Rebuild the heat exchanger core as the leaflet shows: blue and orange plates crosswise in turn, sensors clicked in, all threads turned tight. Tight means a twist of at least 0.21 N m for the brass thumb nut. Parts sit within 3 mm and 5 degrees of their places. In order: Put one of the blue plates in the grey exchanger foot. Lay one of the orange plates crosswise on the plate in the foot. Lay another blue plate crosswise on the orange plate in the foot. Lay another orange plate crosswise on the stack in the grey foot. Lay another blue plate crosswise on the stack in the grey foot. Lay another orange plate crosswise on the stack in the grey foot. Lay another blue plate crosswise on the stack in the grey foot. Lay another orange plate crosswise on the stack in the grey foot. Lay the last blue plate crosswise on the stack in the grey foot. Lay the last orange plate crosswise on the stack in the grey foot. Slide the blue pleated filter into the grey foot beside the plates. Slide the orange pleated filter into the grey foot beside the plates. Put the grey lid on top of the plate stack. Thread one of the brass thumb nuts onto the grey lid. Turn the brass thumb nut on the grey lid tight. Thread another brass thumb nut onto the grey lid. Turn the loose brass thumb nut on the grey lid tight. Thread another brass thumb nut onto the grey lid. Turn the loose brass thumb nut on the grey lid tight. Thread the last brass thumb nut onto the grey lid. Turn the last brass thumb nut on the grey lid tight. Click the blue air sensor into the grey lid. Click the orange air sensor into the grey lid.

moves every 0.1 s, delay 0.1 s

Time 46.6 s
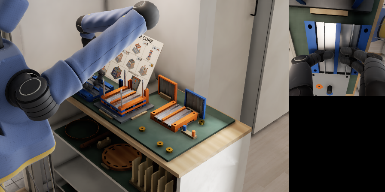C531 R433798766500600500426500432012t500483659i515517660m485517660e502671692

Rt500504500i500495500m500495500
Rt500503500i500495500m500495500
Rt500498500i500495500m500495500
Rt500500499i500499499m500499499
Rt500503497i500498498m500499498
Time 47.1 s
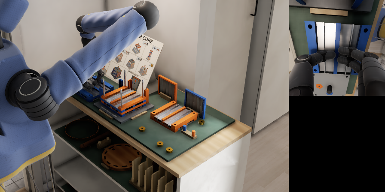C531 R433798766500600500426500432005t500484659i515512660m485512660e502671692

Rm500500499
R499499500t500504498i500498499m500498499
R499498500t500504498i500497499
R499497500t500505498
Ri500496498m500497498
R498497500t500506497m500496498
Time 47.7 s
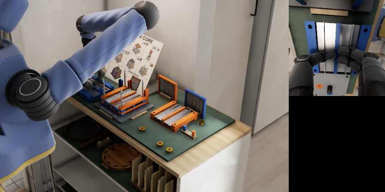C531 R434798766500600500426500432005t500485659i515512660m485513660e502670692

R498496500
R499492500
R499485499
R502470497e500481489
R506454494e501471480
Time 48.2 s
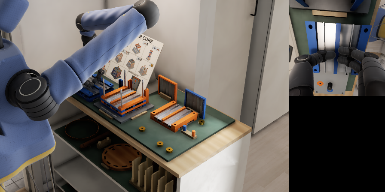C531 R435789765500600500426500432005t500485659i515512660m485513660e502666690

R513443488e505466469
R519440481e509466461
R525440477e510466455
R527444476e508467454
R526457476e502464455
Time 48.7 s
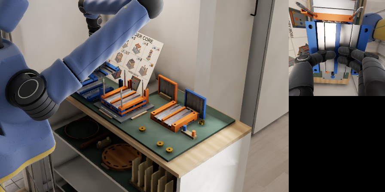C531 R447760755500600501426500432005t500485659i515512660m485513660e506648669

R526469476e501468458
R526484476e507483464
R526494475e513497468
R527499475e515503469
R527499475e515503469
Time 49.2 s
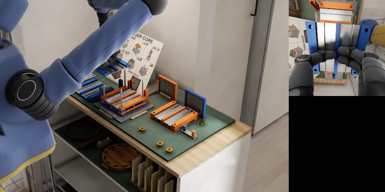C531 R461755742500600500426500432005t500485659i515512660m485513660e510639649

R526498475e514503469
R525499476e513504469
R524505477e513508472
R522510479e513510477
R515514486e511511486
